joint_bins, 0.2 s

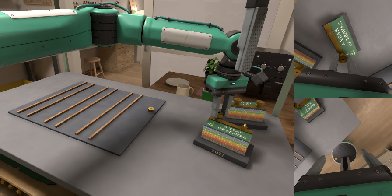R joints 118 27 -90 102 -63 97 -103, 497 -61 334, 0 0 -100, 0 -100 0, 110. L joints 95 25 -99 68 97 -85 -63, 730 168 109, 0 -1 -100, -96 26 0, 25. Torso joints 619. Base. Camera 269 -131 387, 48 77 -43, 86 -51 4

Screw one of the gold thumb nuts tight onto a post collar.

128 128 128 128 128 128 128 255 127 128 129 127 127 127 39 35 129 128 128 128
